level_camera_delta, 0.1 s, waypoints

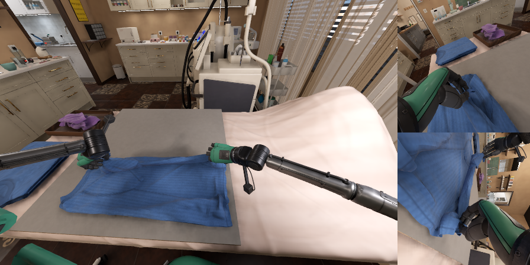R 70 477 384, 1 74 67, -100 -4 7, 3, tips 16 42 121, 21 60 124, 4 60 124, -13 58 122, -28 59 109. L -405 432 350, -3 94 34, 100 6 -6, 1, tips 16 -41 122, 21 -57 125, 4 -57 124, -13 -53 122, -28 -55 109. Base. Head 15 35. Camera 1325, -2 65 76, 100 3 0

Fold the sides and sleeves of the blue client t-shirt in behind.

R499507490494500500497t501505498i500495498m500499499r500500500l500500500 L499521481500500499499t501493497i499504499m500501500r500500500 B500500500 E500503
